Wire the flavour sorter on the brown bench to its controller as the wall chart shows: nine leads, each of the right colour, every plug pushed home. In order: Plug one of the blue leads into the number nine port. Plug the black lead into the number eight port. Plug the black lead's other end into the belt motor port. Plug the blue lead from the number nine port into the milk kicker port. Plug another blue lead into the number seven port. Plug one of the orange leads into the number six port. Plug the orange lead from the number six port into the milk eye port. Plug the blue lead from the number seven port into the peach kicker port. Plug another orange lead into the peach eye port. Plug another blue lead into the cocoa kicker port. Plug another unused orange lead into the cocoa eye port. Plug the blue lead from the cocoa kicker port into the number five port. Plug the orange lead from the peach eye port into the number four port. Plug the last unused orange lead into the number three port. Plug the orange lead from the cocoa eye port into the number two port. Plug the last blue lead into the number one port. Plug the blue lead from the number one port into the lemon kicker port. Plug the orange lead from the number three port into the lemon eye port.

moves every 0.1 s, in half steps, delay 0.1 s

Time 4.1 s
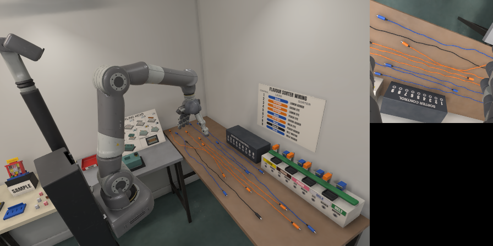C527 R491627487500600500433500574152t500408676i530590678m500590678r470590678e427532417

hold
Ri500503499r500503499
Ri500513494r500513494
Ri500520490r500520490
Ri500528483r500528483
Ri500521485r500521485
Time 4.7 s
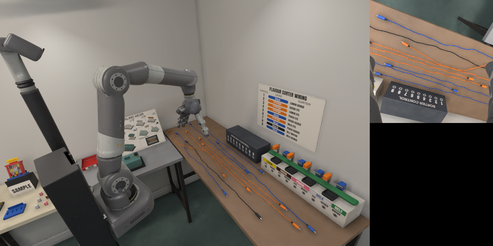C527 R491627487500600500433500574152t500408676i530606671m500590678r470606671e427532417

Ri500511491r500511491
Ri500505496r500505496
hold
Rt500501500i500507494m500499500r500507494
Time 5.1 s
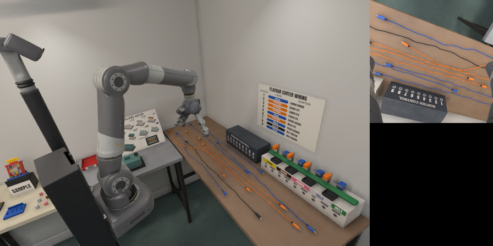C527 R491627487500600500433500574152t500407676i530619662m500590678r470619662e427532417

R500498500t500509500m500491500
R500496500t500512500m500488500
Rt500511499m500489499
Rt500509499m500490499
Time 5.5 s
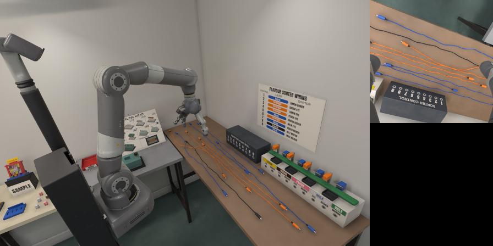C527 R491627487500600500433500574139t500417677i530625657m500579679r470625657e427532417

Rt500507500m500489500
Rt500507500m500488500
Rt500507500m500488500
Rt500507500m500488500 B500500502
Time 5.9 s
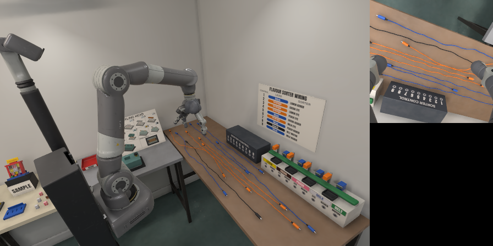C527 R491627487500600500433500574116t500426676i530625657m500566678r470625657e427532417

Rt500508500m500488500 B500500511
Rt500508499m500488500 B500500525
Rt500509499m500488497 B500500539
R496500502t500509500m500488492 B500500551
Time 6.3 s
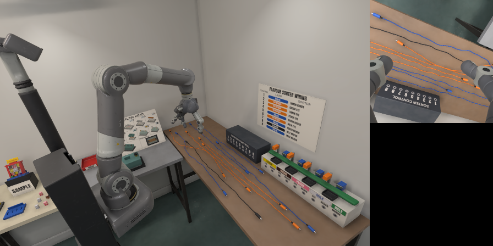C527 R486627492500600500429500570093t500435676i530625657m500551678r470625657e426532418

Rt500509500m500487486 B500500561
Rt500510500m500488485 B500500568
Rt500510500m500489490 B500500571
Rt500510497m500490496 B500500571
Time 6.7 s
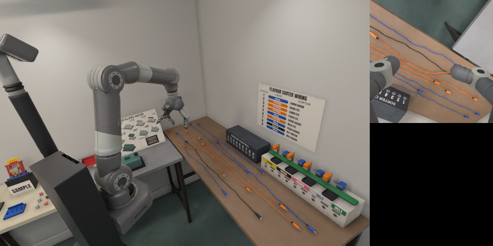C527 R465627507500600500417500555065t500445676i530625657m500534662r470625657e420532423

R500500500t500512490m500490499 B500500569
Rt500512486m500488500 B500500564
Rt500512485m500495500 B500500554
Rt500511490m500495500 B500500543
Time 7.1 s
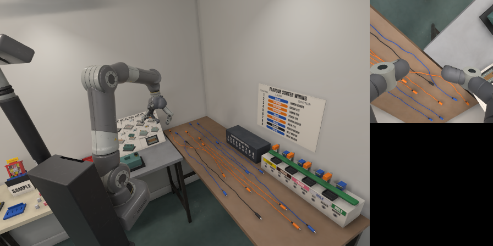C527 R439627519500600500407500537038t500460665i530625657m500521660r470625657e413532427

Rt500508495m500496500 B500500531
Rt500506499 B500500517
R504500500t500505501m500498500 B502500502
Rt500507501 B506500489
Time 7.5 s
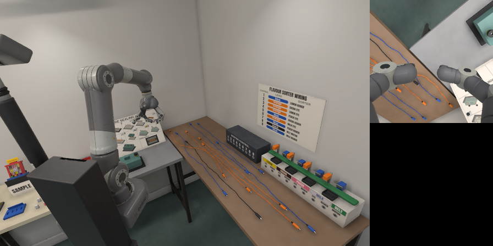C527 R429627522500600500405500530024t500470657i530625657m500517660r470625657e409532429

R504500500 B513500477
Rt500506500 B520499466
Rt500505500 B526499456
Rt500505500 B531499448
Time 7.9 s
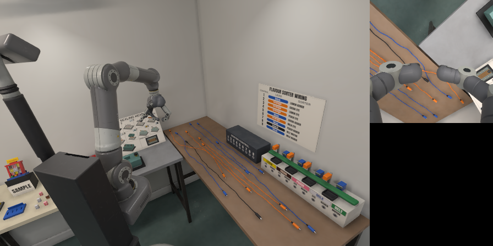C527 R442627525500600500407500538017t500477658i530625657m500517660r470625657e413532433

R503500501t500501499i500499500m500498499r500499500 B536498440
Rt500502498i500497503m500494497r500497503 B540497432
Rt500502500i500500499m500501500r500500499 B543497428
R502500499m500502501 B545497426
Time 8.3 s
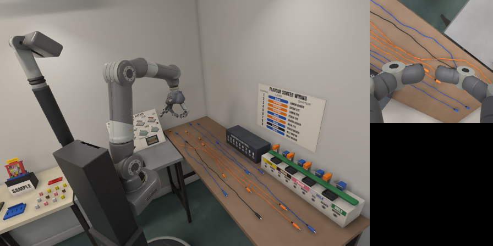C527 R474627529500600500416500555011t500480657i530624658m500514659r470624658e427532443

Ri500501499r500501499 B546497424
Ri500503497r500503497 B546497424
R501500498i500503497r500503497 B545497426
Ri500505496r500505496 B543497429
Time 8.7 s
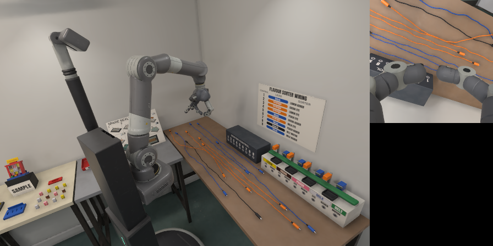C527 R513627525500600500431500573012t500481658i530621660m500517660r470621660e446532453

B539497435
Ri500505496r500505496 B535498442
B531498451
B525499460
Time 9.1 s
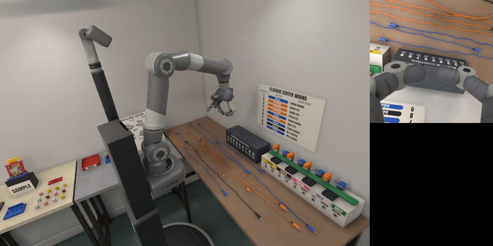C527 R543627515500600500447500584012t500481658i530624658m500517660r470624658e465532458

B518499470
R496498500 B512499480
hold
R497500503
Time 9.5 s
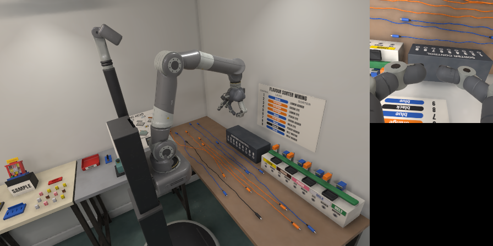C527 R556627510500600500454500589012t500481658i530625657m500517660r470625657e475532459

hold
hold
hold
hold
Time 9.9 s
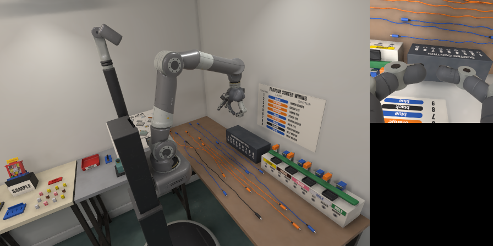C527 R555627510500600500453500588012t500481658i530625657m500517660r470625657e475532459

hold
hold
hold
B500500500 E498507
E492527
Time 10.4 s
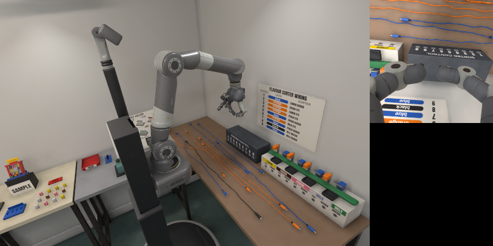C527 R555627510500600500454500589012t500481658i530625657m500517660r470625657e475532459

E485551
E481564
E484555
hold
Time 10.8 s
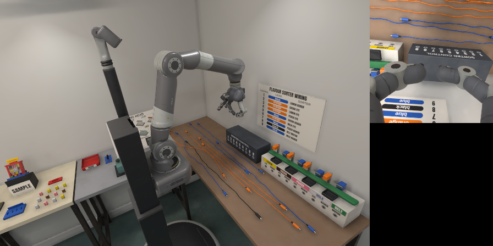C527 R555627510500600500454500589012t500481658i530625657m500517660r470625657e475532459

hold
hold
hold
hold
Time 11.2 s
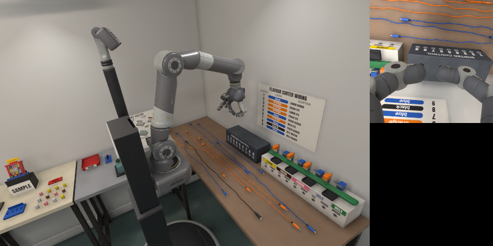C527 R555627510500600500454500589012t500481658i530625657m500517660r470625657e475532459

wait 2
R493504519501508496500
R485510537503514490500
R480518550504520487500
R476526558506524485500
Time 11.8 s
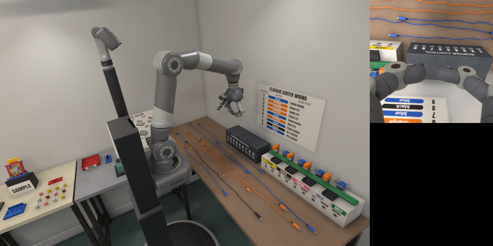C527 R554628514503600501458501591012t500481658i530625657m500517660r470625657e474532459

R474536561505526483500
R473544565503530482500
R474552570502530484500
R475556568502530484500
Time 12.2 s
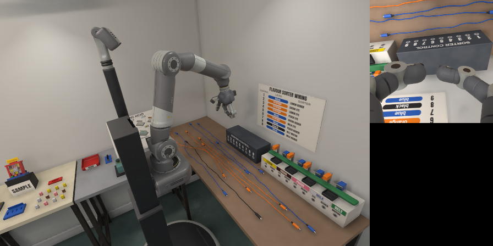C527 R548636528515599501479502598012t500481658i530625657m500517660r470625657e472532463

R475558566502532486500
R475560566502532486500
R475564568501532488500
R475566566500534492500
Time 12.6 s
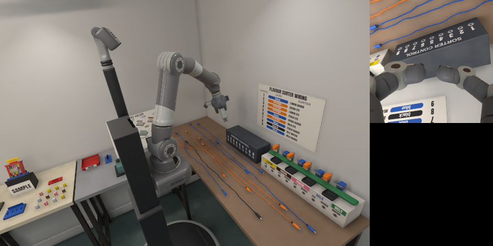C527 R543649542526597497503502600012t500481658i530625657m500517660r470625657e476535473

R477566566502534494500
R478568564502532494500
R478572562501532496500
R478572562502534499500
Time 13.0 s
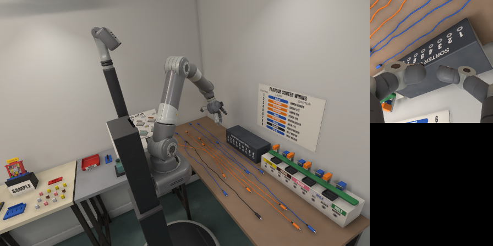C527 R538663557529595489530502595012t500481658i530625657m500517660r470625657e482544490

R479574561504534501500
R479574559505532504500
R481574553507532504500
R484574550509532505500
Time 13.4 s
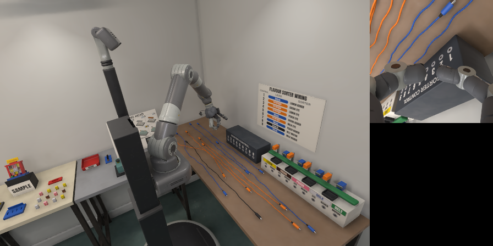C527 R533680570524596484554501584012t500481658i530625657m500517660r470625657e486557507

R486572542511530505500
R490568535513528506500
R494560523513524506500
R496552513511518505500
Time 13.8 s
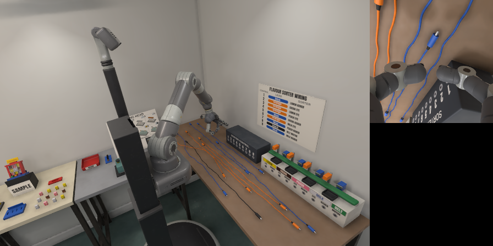C527 R530696580517597485572498569012t500481658i530625657m500517660r470625657e489569517

R498530506508510502500
hold
hold
hold
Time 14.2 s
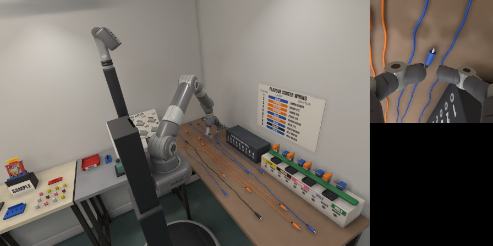C527 R529703582514598488579496562012t500481658i530625657m500517660r470625657e491573519

R508520494t500497500m500503500
R514540487
R516548486m500502500
R514544487500502500500
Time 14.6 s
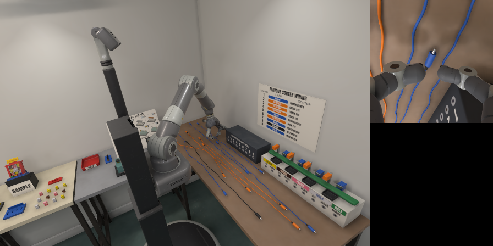C527 R531708581514598489578496562016t500480658i530625657m500519660r470625657e493575519

R509538490
R506528493t500505500m500496500
R504516495t500506500m500495500
R501508498m500495500
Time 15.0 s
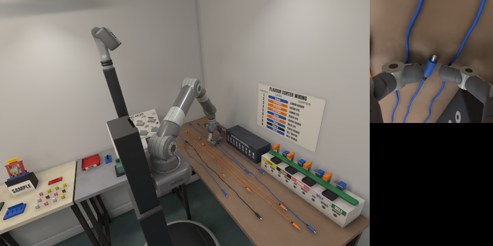C527 R533716579513598488579497561016t500479658i530625657m500519660r470625657e495580521

Rt500504500m500495500
R500502500t500499500m500499500
Rt500501498i500498502m500497498r500498502
Rt500503497i500494505m500494496r500494505
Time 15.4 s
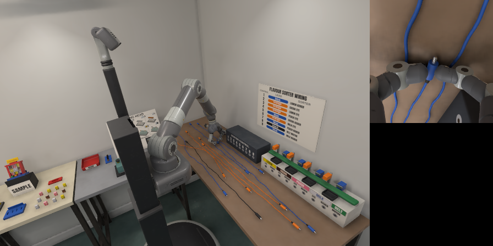C527 R533717579514598488579496561008t500483659i530625657m500514660r470625657e495580521

Rt500505497i500493506m500492496r500493506
R498498501i500493506m500493497r500493506
R492490512i500492506r500492506
R486484527t500505497i500492506m500493497r500492506
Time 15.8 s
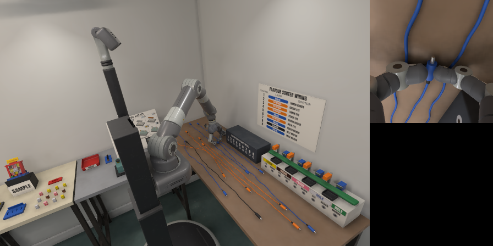C527 R533717579514598488579496561006t500483658i530619662m500512659r470619662e495580522

R482488543502504501500i500492506r500492506
R477496552501508502500i500492505r500492505
R474500557503512503500
R475500559506516502500
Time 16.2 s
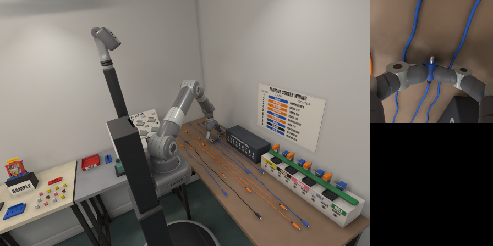C527 R529715587512599489581497559005t500484657i530609669m500513659r470609670e493583524

R474498555505518504500i500495503r500496502
R477500552507520504500i500494503r500495503
R481508545507520504500
R485514533505518504500t500504498i500498501m500494498
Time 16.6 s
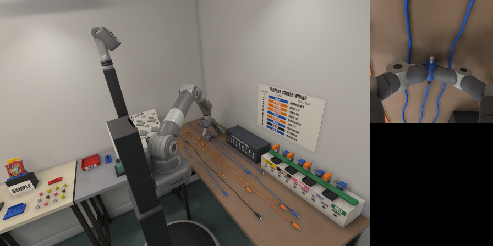C527 R524715600509599491588496547005t500484657i530603673m500513659r470603673e490590529

R491514518503510503500t500501499i500501500m500498499r500501499
Rt500499500m500501500r500503498
Rt500497500m500502500
R502504499t500496500m500504500
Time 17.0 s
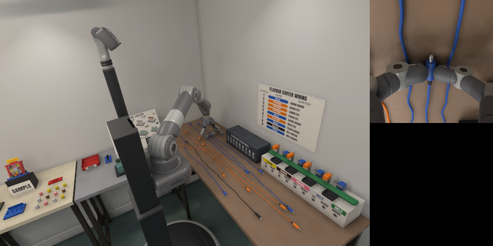C527 R521716604508600494592495538006t500484657i530605672m500513660r470602673e489592531

R501490498t500495500m500505500
R501478498499498502500t500499500i500504498m500502500r500506496
R500482492513502499500i500507495r500507496
R497490487528504497500i500510493r500513491
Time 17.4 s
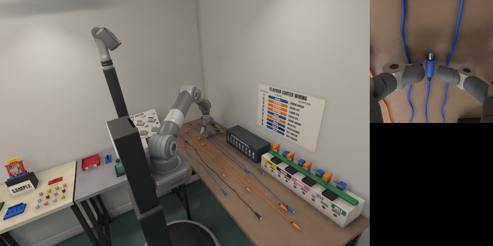C527 R521714604508600494592495539014t500479657i530605672m500517660r470604672e489591530

R497494482535504493500i500511491r500513490
R497490482535504487500i500513490r500512491
R499488483535504487500i500509493r500508493
R501484482535502487500r500505496
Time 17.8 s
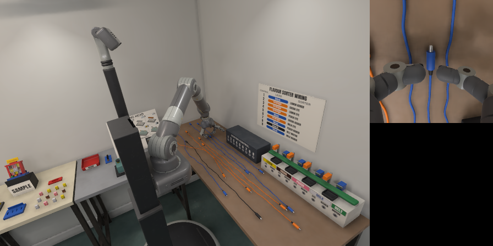C527 R521712602514598517592481533012t500480657i530614666m500516660r470619661e488576523

R503482480535500487500i500505496
R503480482537498487500
R502482484536494491500i500505496m500501501
R504484485536492498500i500505496e511486482
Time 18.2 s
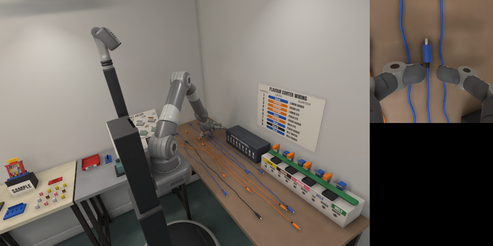C527 R522708599523588542590464525012t500481657i530620661m500516660r470625657e480566519

R506492485533492507500e551498475
R503500488531490517500e587510464
R506508493526488524500i500502498e603522460
R510512494520488531500e603532458
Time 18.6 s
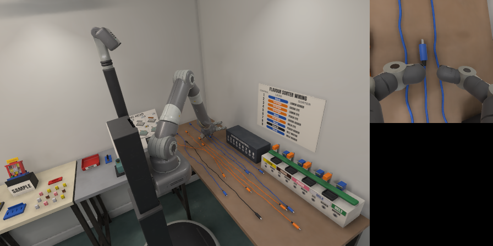C527 R522706596516575564590462521013t500481657i530623659m500517660r470624657e489565514

R512512493515490535500e606538449
R515510490511490534500i500503497e603542444
R513506491507494521500e568530459
R507502498504498509500e528514483
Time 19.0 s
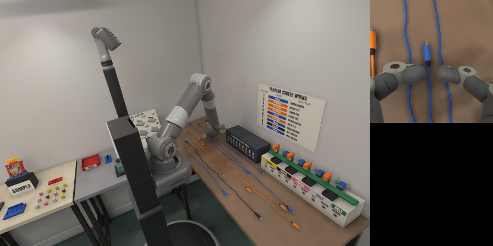C527 R523708595495568573595481525013t500481657i530622659m500517660r470624657e510572504

R499500502501498502500
hold
hold
hold
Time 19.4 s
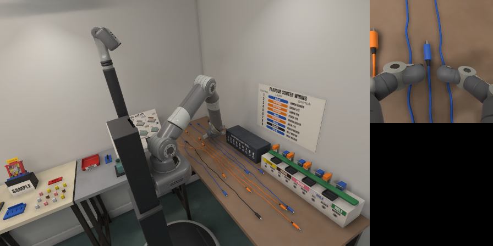C527 R524708594491567574595485526013t500481657i530622659m500517660r470624657e513574502

R499500502
R499500502
R499500502
hold
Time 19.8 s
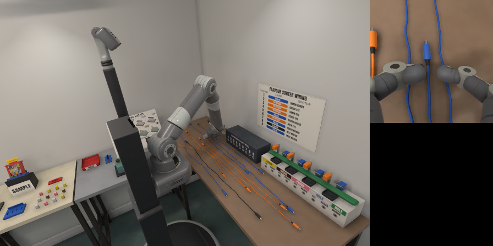C527 R524708594491567574595485526013t500481657i530622659m500517660r470624657e513574502

hold
hold
R496508513487506501500
R492516527475512501500
R490516528475510501500
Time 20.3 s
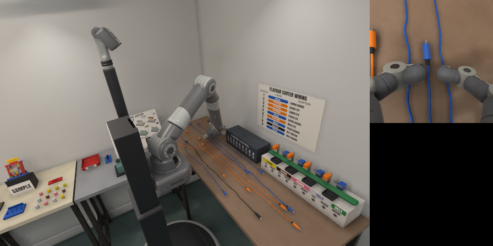C527 R524709595492570571596486524013t500481657i530622659m500517660r470624657e512574503

R492512521479508500500
R498510514481508501500e492506514
R498512516485508500500e489508518
R496518513492504498500e491512518
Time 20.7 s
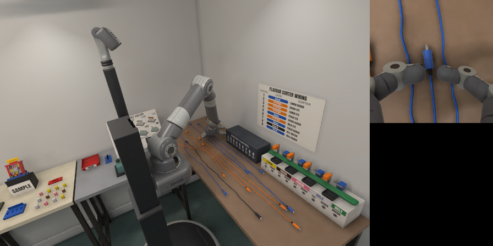C527 R523713600495581559598491520013t500481657i530622659m500517660r470624657e509575507

R496518505t500505501i500502498m500495500e496514515
R501512502e500508508
R501506502m500494499
R500504500t500499500i500503497m500498500
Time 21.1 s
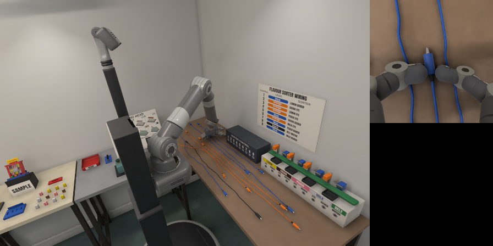C527 R522716602497583556598491518007t500483658i530621660m500514661r470624657e508577510

Rt500502498i500503497m500496498r500499501
Rt500504497i500499500m500492496r500494505
Rt500505497i500496503r500493506
Ri500495504m500491495r500492506
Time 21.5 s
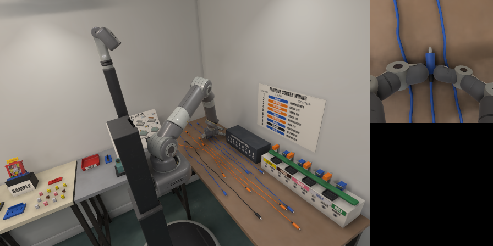C527 R522716602497583556598491518005t500484658i530620662m500513660r470623658e508577510

Rt500506497i500497502m500490495r500492506
Ri500498501r500492506
Rt500507496i500498501m500489494r500492506
hold
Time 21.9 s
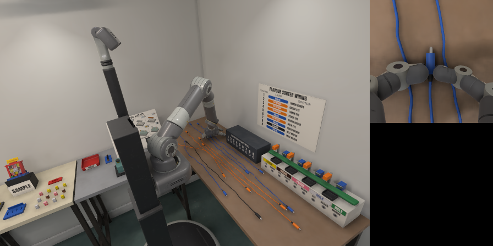C527 R523716602498583556598490518005t500484658i530609669m500512660r470619661e508577510

R496500499i500502499r500492506
R496492499
R494482492
R492474477i500502499r500492505
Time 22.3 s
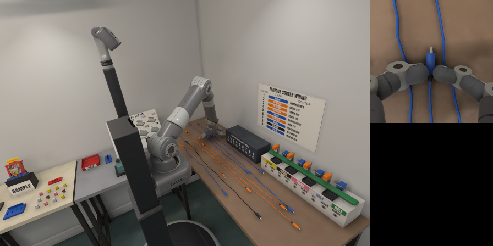C527 R523715602498583556598490518005t500484658i530606672m500512660r470616664e508577510

R489468459r500492505
R485466442r500492505
R485470434r500492505
R487476436502504499500r500492505e458452488
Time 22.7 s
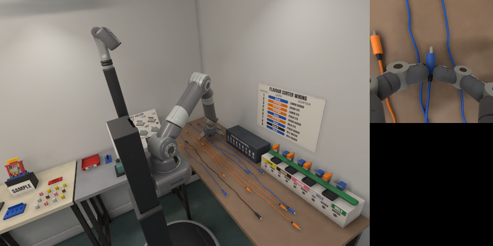C527 R520709594498582557598490518005t500484658i530608670m500512660r470606671e506568504

R490480441504508499500e446458499
R489480443507512498500
R493480436507516496500e438466506
R496480432510520493500r500500499e435468509
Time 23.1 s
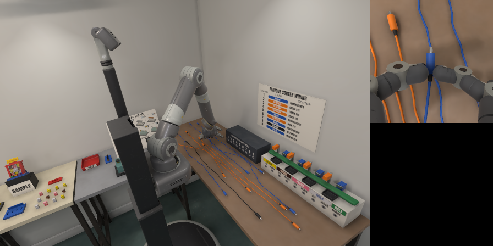C527 R518704581502580559599489512005t500484658i530608670m500512660r470598675e496559502

R497480429511524491500e445474503
R503480416511528489500r500500499e453476497
R506480406512532487500r500497501
R511480403510532486500
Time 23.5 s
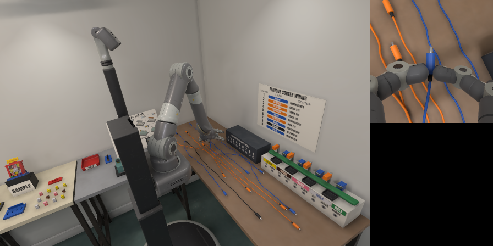C527 R518699564518575564598482493005t500484658i530608670m500512660r470598675e483552502

R511486422506526487500
R507496460502514492500
hold
Rt500506496m500491495
